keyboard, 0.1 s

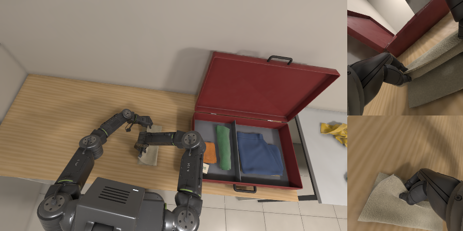R -55 1140 309, 43 88 -19, -81 47 35, 0, tips 11 30 103, 17 38 104, 3 40 106, -11 39 102, -23 40 92. L -28 1141 479, 31 95 1, -95 31 -3, 0, tips 13 -33 105, 19 -44 106, 2 -40 105, -11 -38 103, -23 -40 91. Base. Camera 1965, 11 89 45, 99 -12 0

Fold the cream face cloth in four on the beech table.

R> a2 f2 L> a1 f2
